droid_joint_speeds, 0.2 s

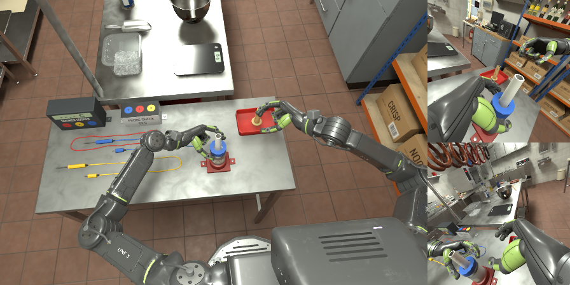R joints 55 44 -53 118 -126 49 -93, 497 -21 234, 1 83 -56, 100 -1 1, 47, tips 15 16 124, 24 77 125, 6 77 125, -10 40 66, -21 39 60. L joints 48 54 -53 94 118 -53 5, 466 130 138, -40 -71 -58, -87 49 1, 68, tips 15 -5 124, 24 -88 125, 7 -88 125, -10 -41 64, -22 -39 58. Torso joints 453. Base. Camera 66 168 995, 44 -3 -90, -10 -99 -1

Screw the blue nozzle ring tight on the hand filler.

[0.01, -0.01, 0.00, -0.01, 0.01, 0.01, 0.00, 0.51, 0.000, 0.000, 0.000, 0.000, 0.000, 0.000, 0.000, 0.000, 0.000, 0.000, 0.000, 0.000, 0.000, 0.000, 0.000, 0.01, 0.66, -0.55, 1.04, -1.26, 1.56, 1.92, 0.30, 0.000, 0.000, 0.000, 0.000, 0.000, 0.000, 0.000, 0.000, 0.000, 0.000, 0.000, 0.009, 0.000, 0.000, 0.000, -0.004, 0.000, 0.000, 0.00]
